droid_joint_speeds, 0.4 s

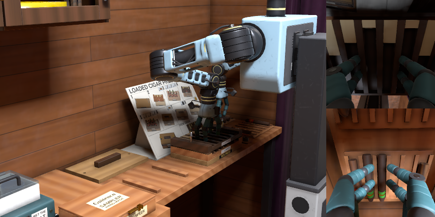R joints 72 57 -102 65 92 -61 -81, 504 -442 41, 0 0 -100, 1 100 0, 24, tips 19 -20 131, 19 20 131, -19 20 131, -19 -20 131. L joints 74 6 -108 96 -108 73 5, 332 -53 64, -1 0 -100, -1 -100 0, 73, tips 19 43 131, 19 -47 131, -19 -47 131, -19 43 131. Torso joints 863. Base. Camera -542 1417 617, 58 -78 -25, -80 -60 -1

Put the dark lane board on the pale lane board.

[0.00, 0.00, 0.00, -0.01, 0.00, 0.00, 0.00, 0.78, 0.000, 0.000, 0.000, 0.000, 0.000, 0.000, 0.000, 0.000, 0.000, 0.000, 0.000, 0.000, -0.01, -0.01, 0.00, -0.02, 0.00, -0.01, -0.01, 0.32, 0.000, 0.094, 0.019, 0.000, -0.138, 0.040, 0.000, -0.139, 0.038, 0.000, 0.132, 0.040, 0.000, 0.000, 0.000, 0.000]
